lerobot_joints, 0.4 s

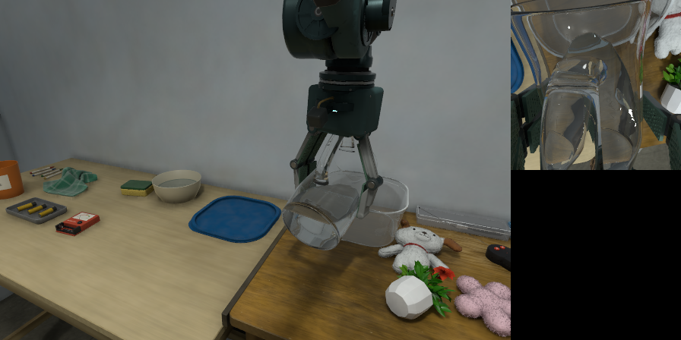R joints 5 22 114 2 89 12, 854 -70 1044, 2 3 -100, -31 -95 -3, 114. Torso joints 74. Camera 326 -159 1297, 84 41 -36, 43 -90 -1
{"j1.pos": 5.5, "j2.pos": 22.0, "j3.pos": 114.3, "j4.pos": 1.7, "j5.pos": 88.7, "j6.pos": 12.5, "grip.pos": 69, "t1.pos": 74.4}

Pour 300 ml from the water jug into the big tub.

{"j1.pos": 5.6, "j2.pos": 24.7, "j3.pos": 112.2, "j4.pos": 2.1, "j5.pos": 94.7, "j6.pos": 12.5, "grip.pos": 64, "t1.pos": 74.7}
